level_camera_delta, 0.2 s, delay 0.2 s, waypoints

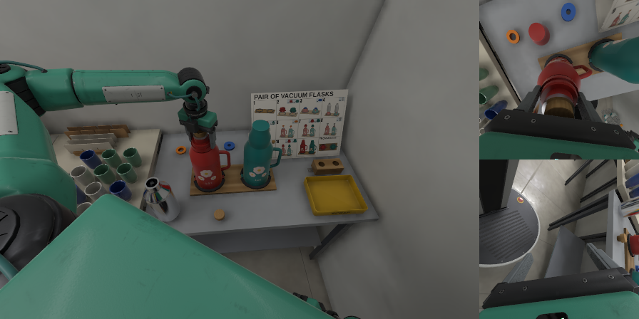R 129 742 43, -68 68 29, -44 -69 58, 110. L -129 493 495, -1 100 0, 92 1 -38, 73. Base. Head 27 50. Camera 737, 0 77 64, 100 0 0

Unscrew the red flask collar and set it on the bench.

R501500500501499500500 L500500499500391500490 B500499499
